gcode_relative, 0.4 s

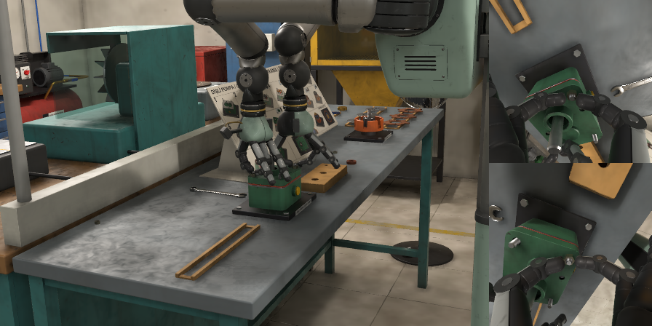R 395 -100 92, 0 0 -100, -91 -41 0, 11, tips 0 -16 129, 23 100 131, 0 13 130, -23 100 132. L 464 0 93, 1 0 -100, 88 -48 1, 12, tips 0 16 129, 23 -101 131, 0 -13 130, -23 -101 131. Base. Camera -183 1358 511, 43 -87 -25, -90 -44 -4

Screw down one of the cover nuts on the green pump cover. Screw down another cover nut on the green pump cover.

T1 G91 G1 X-0.3 Y0.3 Z0.2 A-0.1 B-0.1 C2.8 S0.0
T1 M100 (thumb) 0.0 5.6 -2.0
T1 M100 (index) 0.0 -8.0 6.9
T1 M100 (middle) 0.0 -7.9 -3.6
T1 M100 (ring) 0.0 -9.6 7.0
T2 G91 G1 X-0.1 Y-0.2 Z-0.3 A-0.2 B0.3 C2.9 S0.0
T2 M100 (thumb) 0.0 -7.1 -4.1
T2 M100 (index) 0.0 4.8 3.7
T2 M100 (middle) 0.0 10.9 -6.1
T2 M100 (ring) 0.0 4.8 3.7
